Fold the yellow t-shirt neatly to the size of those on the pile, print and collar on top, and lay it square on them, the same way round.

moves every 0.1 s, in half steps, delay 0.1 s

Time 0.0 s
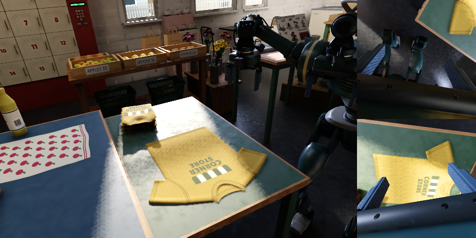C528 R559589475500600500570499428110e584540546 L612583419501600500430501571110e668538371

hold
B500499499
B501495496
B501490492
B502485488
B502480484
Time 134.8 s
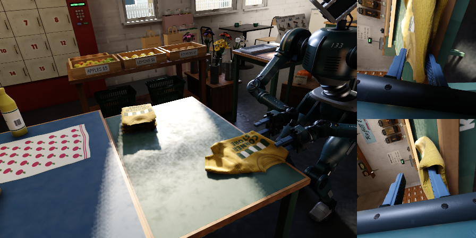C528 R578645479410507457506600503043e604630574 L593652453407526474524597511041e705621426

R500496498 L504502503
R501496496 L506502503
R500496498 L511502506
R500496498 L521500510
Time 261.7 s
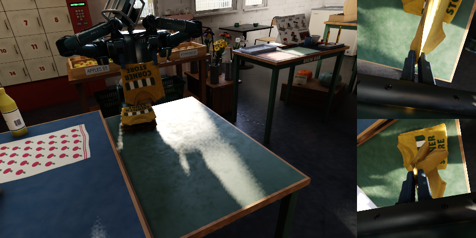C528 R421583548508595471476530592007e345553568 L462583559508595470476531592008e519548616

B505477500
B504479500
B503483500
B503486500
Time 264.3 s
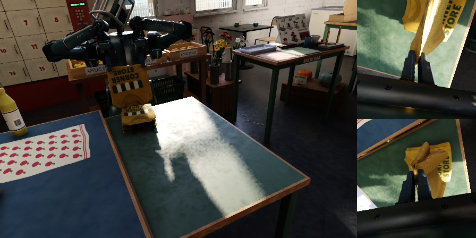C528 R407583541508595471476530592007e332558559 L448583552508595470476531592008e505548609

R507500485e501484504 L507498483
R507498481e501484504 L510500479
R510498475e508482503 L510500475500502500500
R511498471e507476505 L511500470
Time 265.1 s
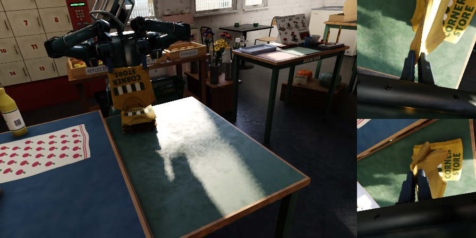C528 R411583532508595470476531592007e336552560 L452583542507595470477531592008e502550606

R515500460 L515500458498502500500
R515500460 L515500458
R515498458 L515500458
R515498458500502500500 L513500460
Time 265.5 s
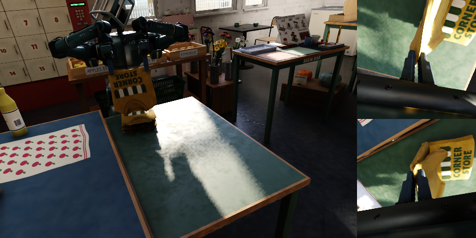C528 R414583523508595470477531592007e342553559 L455583533507595470477531592008e499551603

R513500460 L513498460
R513500460 L513498458500502500500
R513500460 L513500458
R513502460 L513502458
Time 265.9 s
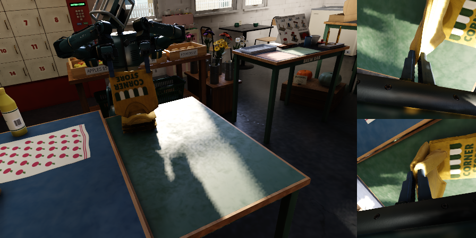C528 R417583512507595470478530593007e349553559 L458583522507595470478531593008e494552599

R512504457 L514504456
R512506455 L512504455
R514506454 L512506453
R514508456500502500500 L514510456
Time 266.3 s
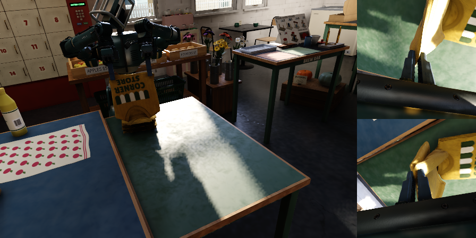C528 R420584503507595470478530593007e357554560 L461583512507595470478531593008e487553595

R513510460 L513514460
R513514462 L511514461500500498500
R510518465 L510516467
R507520471 L507520473
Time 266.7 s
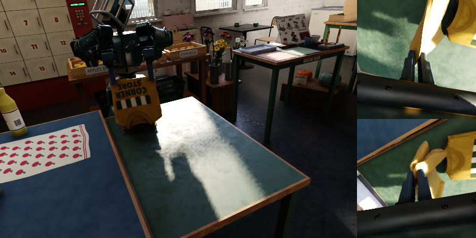C528 R423586494507595471479530593007e369555562 L464586503507595470478531593008e475554590

R506522479 L508524479
R505524483e556510528 L505524483
R502526486e548510525 L504524487e452512494
R504524490e510512502 L503524492e487514496
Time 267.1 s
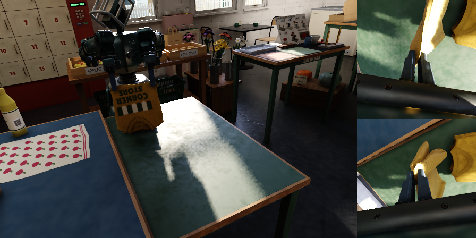C528 R424591489507595470479530593007e382556567 L465591498507595470479531593008e463557588

R501522492498500500500e491512492 L503524494
R499516492e508510501 L503518494
R500512498e519504509 L501510496
hold
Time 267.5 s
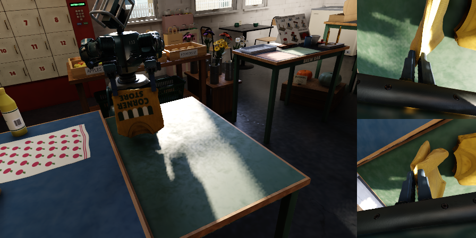C528 R424596487507595469479531593007e384559568 L466596497507595470479531593008e461559587

hold
hold
hold
hold
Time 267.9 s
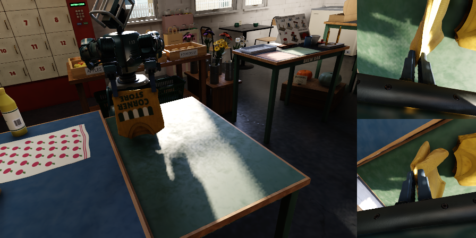C528 R424596487507595469479531593007e386559569 L466596496507595470479531593008e460559587

hold
hold
hold
hold
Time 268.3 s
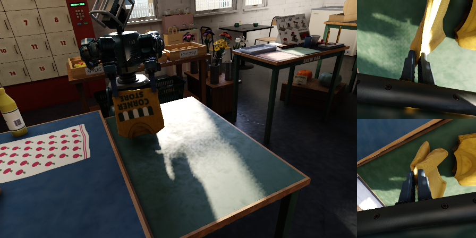C528 R424596487507595469479531593007e386559569 L466596497507595470479531593008e460559587

R500502500 L500502500e520502503
R500504500 L500504502e532502506
R504504503e460506475 L499508506e542500503
R499506508e408512447 L497508508
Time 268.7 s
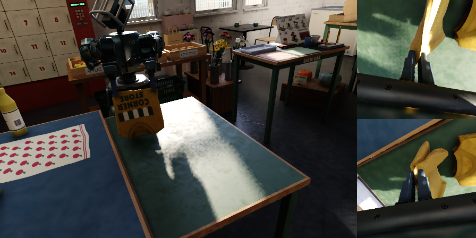C528 R424597487507595469479531593007e387559570 L466597497507595470479531593008e464560587

R489512514 L494510511
R491514519 L495512515
R494514521 L497514520498500500500
R494516523500500500500 L494516521
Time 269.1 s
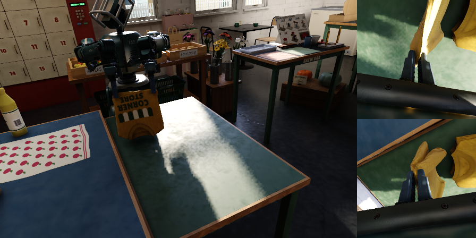C528 R424599489507595469479532592007e370562561 L465599499508595470479531593008e474560589

R492516525 L494514525
R491514527500500500500 L493514527
R491510529 L493512529
R491510531500500500500 L491510531500502502500
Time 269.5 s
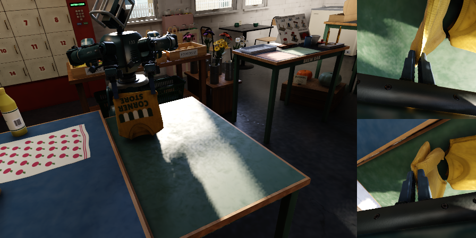C528 R422603495507595469479532592007e360564558 L463603505508595469479532592008e484561592

R490510533 L491508531498502502500
R490508533498500500500 L493508531498500500500
R491508531 L492508533
R491508531 L490508533e524496514
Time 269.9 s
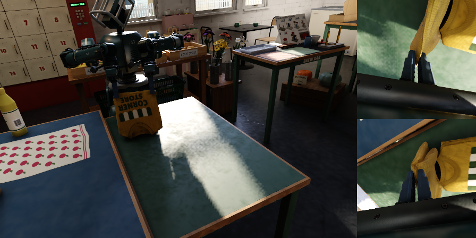C528 R421605502507594468479533592007e352566557 L462605512507594468479533592008e493561596

R493510531500500500500 L493510531500500500500e522494514
R491510531 L493510529
R491512531500500500500 L491512529
R491512529e478500500 L493512529498500500500
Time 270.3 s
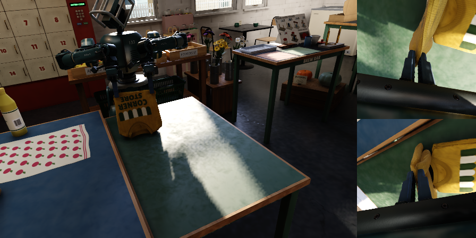C528 R419607509507594467479534592007e346568556 L460607519508594467479533592008e498561599

R493514529498500500500 L493514529
R493514529 L493514527
R491516527 L491516527500500500500
R491516527 L493516527
